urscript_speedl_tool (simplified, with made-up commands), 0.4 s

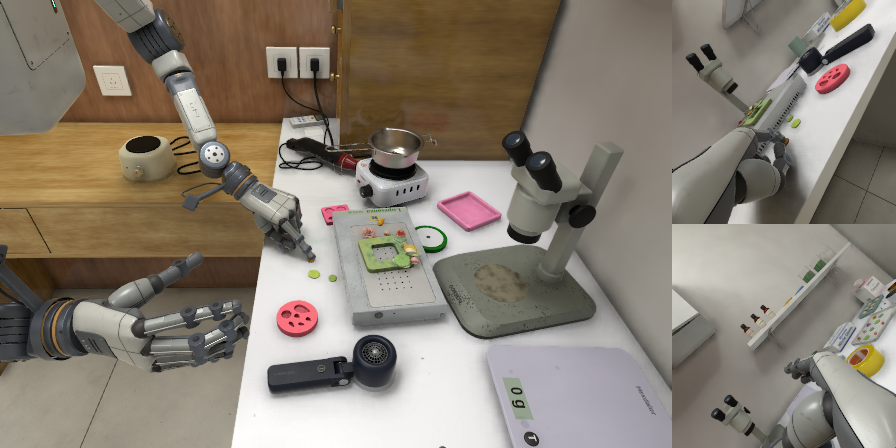R -129 340 311, 81 -7 58, 56 -18 -81, 96, tips 15 -12 123, 21 106 124, 4 106 125, -13 107 122, -28 104 102. L -82 568 623, 34 94 -8, -81 33 48, 0, tips 33 -78 94, 29 -111 121, 5 -40 64, -10 -38 59, -22 -38 55. Camera 1310, 1 63 78, 100 -2 0

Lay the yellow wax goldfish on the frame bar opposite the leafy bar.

right: speedl(in_tool([0.000, 0.000, 0.000, 0.00, 0.00, 0.00]), a=5)
right: rq_move(0)
right: set_thumb([0.000, 0.000, 0.000])
right: set_index([0.000, 0.000, 0.000])
right: set_middle([0.000, 0.000, 0.000])
right: set_ring([0.000, 0.000, 0.000])
right: set_little([0.000, 0.000, 0.000])
left: speedl(in_tool([-0.052, -0.063, -0.089, -0.14, -0.04, 0.07]), a=5)
left: rq_move(255)
left: set_thumb([0.000, 0.000, 0.000])
left: set_index([0.000, 0.001, -0.003])
left: set_middle([0.000, 0.000, 0.000])
left: set_ring([0.000, 0.000, 0.000])
left: set_little([0.000, 0.000, 0.000])
